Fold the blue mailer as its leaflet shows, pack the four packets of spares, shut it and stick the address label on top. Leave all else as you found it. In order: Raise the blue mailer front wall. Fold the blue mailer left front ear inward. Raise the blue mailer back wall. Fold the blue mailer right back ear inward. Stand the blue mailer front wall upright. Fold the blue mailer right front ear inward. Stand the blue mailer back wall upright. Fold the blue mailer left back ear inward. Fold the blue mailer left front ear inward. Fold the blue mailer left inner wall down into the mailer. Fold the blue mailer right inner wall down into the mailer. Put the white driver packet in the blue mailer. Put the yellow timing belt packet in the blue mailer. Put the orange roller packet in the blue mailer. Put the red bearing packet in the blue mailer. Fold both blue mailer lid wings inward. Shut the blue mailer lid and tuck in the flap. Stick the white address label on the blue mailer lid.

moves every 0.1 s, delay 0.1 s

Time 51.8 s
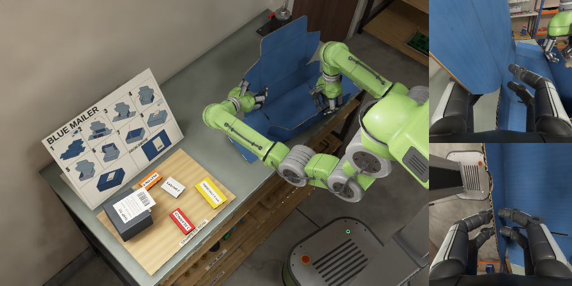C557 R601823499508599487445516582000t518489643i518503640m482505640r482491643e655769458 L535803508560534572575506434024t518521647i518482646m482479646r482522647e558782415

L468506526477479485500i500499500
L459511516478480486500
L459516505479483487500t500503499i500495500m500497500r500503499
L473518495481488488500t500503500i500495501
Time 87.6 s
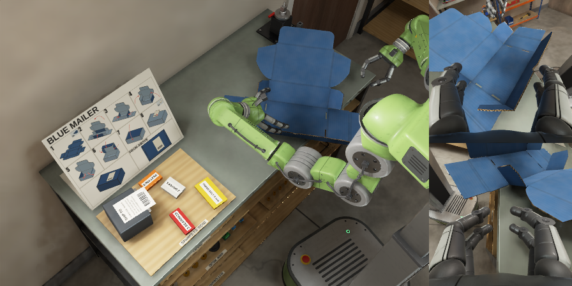C557 R647820531436565458434481573033t518476647i518524646m482524647r482476647e680764482 L548806484573555540535521409126t518575646i518426646m482427647r482573646e563782411

R506498488472529482500t500503500i500498500m500498500r500502500e501502490 L503500492498508518500t500491500i500505500m500505500r500495500
R506498489472530482500t500504499i500496499m500495499r500505499 L504500492497508517500t500490500i500507500m500505500r500493500
R505498488471530483500t500499501i500502501m500502501r500497501e501505488 L504501491497509518500t500492500m500505500
R505497488471529483500 L504500491497509518500t500498500i500507500m500504500r500493500
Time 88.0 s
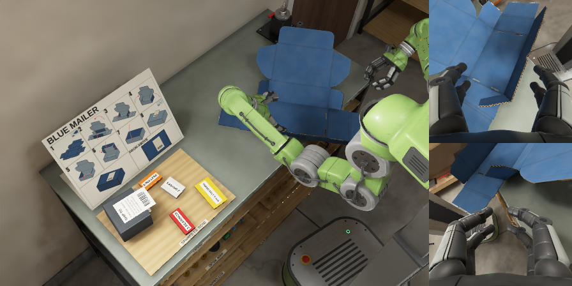C557 R649819527435565460472528592023t518480646i518520646m482519646r482482646e681763477 L549807480560573531518525405114t518564647i518434647m482435647r482566647e567778411

R506501488471529483500e501505489 L504500492498508518500t500495500m500504500
R506502489472530483500e501507488 L504500492498508518500t500493500i500507500m500507500r500494500
R505503489471530483500e501507488 L504501492497508518500t500492500m500504500r500495500
R504501489472528484500e500502490 L504501492497508517500t500493500i500507500m500506500r500493500
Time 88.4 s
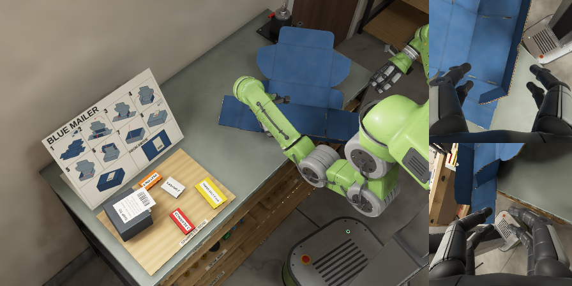C557 R652820522434564461520565574026t518479647i518521646m482521647r482479647e681765472 L550808477542588522500524403100t518557647i518441647m482440647r482559647e573776409

R503503491478522487500e500501493 L504504493497507516500t500494500m500504500r500495500
R502501494485515491500 L503504494498506514500i500505500m500504500r500495500
R501500496492508496500 L502502496499503509500t500502500i500505500m500505500r500495500
R501499498497503499500 Lt500501500
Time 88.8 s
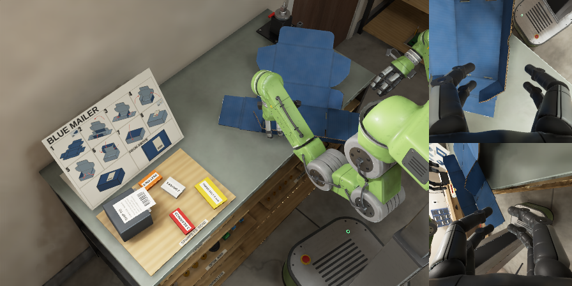C557 R653820519433564462552576539026t518479647i518521646m482521647r482479647e681765468 L551809474523596516485519403086t518549647i518448647m482446647r482553647e579778407

L500500499t500500499m500505500r500497500
Lt500497500m500503500
L500501499t500496500i500509500m500508500r500491500
L501506499500500502500i500504500m500504500r500496500
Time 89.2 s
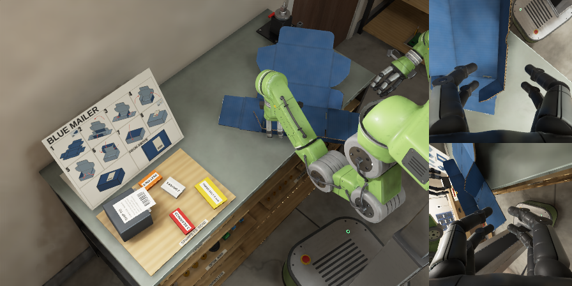C557 R653820519433564462554577535026t518479647i518521646m482521647r482479647e682764468 L551810474520597515484518403082t518550646i518451647m482451647r482549647e579779406

L502512500499500505500t500497500i500505500m500505500r500495500e505509497
L503516500499500506500t500497500i500503500m500505500r500497500e507509495
L503516500500500506500t500495500i500505500r500495500
L503516500500500506500t500491500i500505500m500505500r500495500e507510494
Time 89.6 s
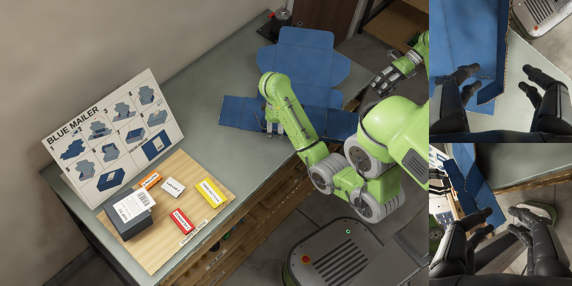C557 R653820519433564462554577535026t518479647i518521646m482521647r482479647e682765468 L551814474515598514483516403073t518546647i518457647m482457647r482543647e581782405

Re500499501 L502516501500500507500t500494500i500505500m500505500r500495500e507509495
L502517501500500507500t500495500i500505500m500505500r500495500
L502515500500500506500t500495500i500505500m500505500r500495500
L502508499t500495500i500504500m500505500r500495500
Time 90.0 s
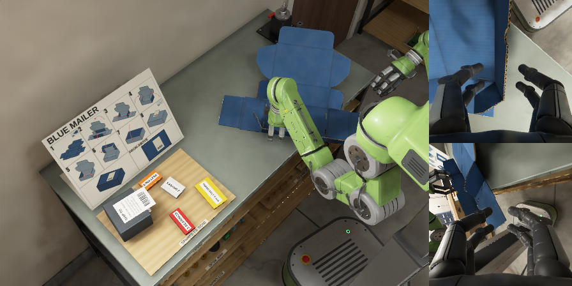C557 R653820519433564462554577535026t518479647i518521646m482521647r482479647e682764468 L552821475506599514482514403059t518538647i518463647m482462647r482538647e584786403

L501503499t500495499i500508499m500508499r500492499
Lt500489498i500516497m500516497r500484497
Lt500497500i500504500m500504500r500496500
Lt500490498i500512497m500513497r500488497
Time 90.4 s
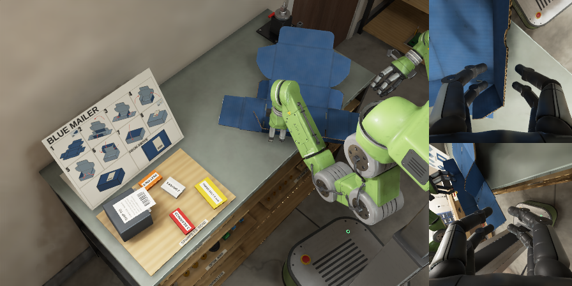C557 R653820519433564462554577535026t518479647i518521646m482521647r482479647e682764468 L553824475503599514481514403043t518531646i518472646m482471646r482528646e585788402

Lt500499501i500500501m500500501r500500501
Lt500497501i500503501m500503501r500498501
Lt500498501i500501502m500501502r500499502
Lt500496500i500503501m500503501
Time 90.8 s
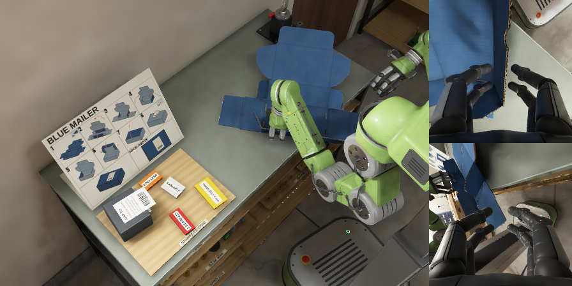C557 R653820519433564462554577535026t518479647i518521646m482521647r482479647e682764468 L553824475503599514481514403032t518525646i518478646m482477646r482523646e585788402

Lt500495500i500504500m500504500r500496500
Lt500496500i500505500m500505500r500496500
Lt500496500i500505500m500505500r500496500
Lt500496500i500504500m500505500r500496500
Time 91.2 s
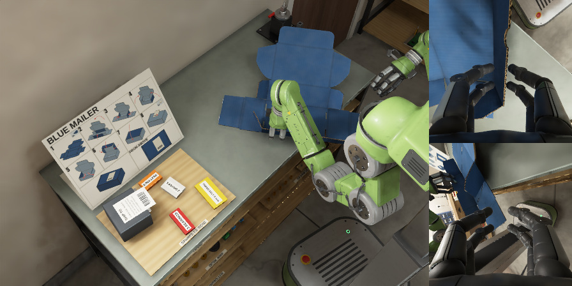C557 R653820519433564462554577535026t518479647i518521646m482521647r482479647e682764468 L553824475503599514481514403021t518520646i518482646m482482646r482519646e585788402

Lt500496500i500505500m500505500r500496500
Lt500496500i500505500m500505500r500496500
Lt500496500i500505500m500505500r500496500
Lt500496500i500505500m500505500r500496500
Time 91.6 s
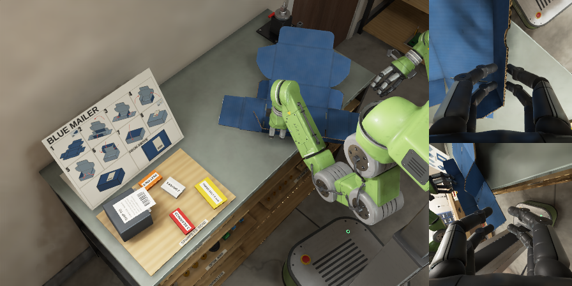C557 R653820519433564462554577535026t518479647i518521646m482521647r482479647e682764468 L553824475503599514481514403011t518515646i518488647m482488647r482514646e585788402

Lt500496500i500505500m500505500r500496500
Lt500496500i500505500m500505500r500496500
Lt500496500i500505500m500505500r500495500
Lt500501500i500501500m500501500r500498500
Lt500492496i500513493m500513493r500487494
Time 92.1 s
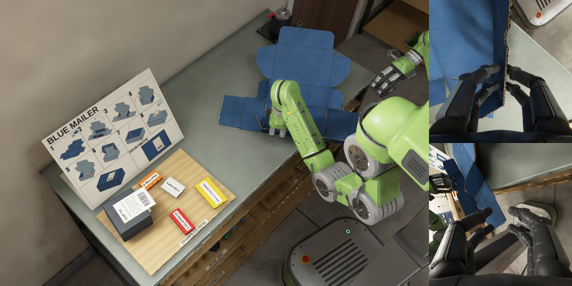C557 R653820519433564462554577535026t518479647i518521646m482521647r482479647e682764468 L553824475503599514481514403001t518510647i518493647m482493647r482510647e585788402

Lt500483491i500524485m500525485r500476486
Lt500477487i500532479m500532478r500468479
Li500530481m500530480r500469480
hold
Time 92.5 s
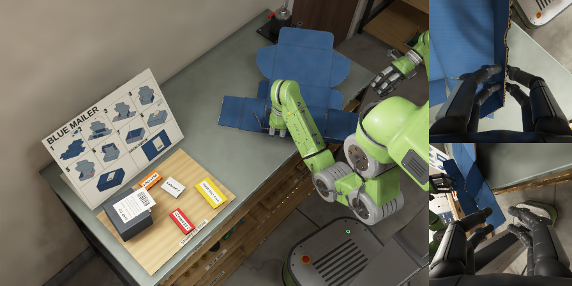C557 R653820519433564462554577535026t518479647i518521646m482521647r482479647e682764468 L553824475503599514481514403000t518509645i518495645m482495645r482508646e585788402

Lm500529481r500470481
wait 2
L503499503495498501500
L506498507489495502500
L509497509488492502500
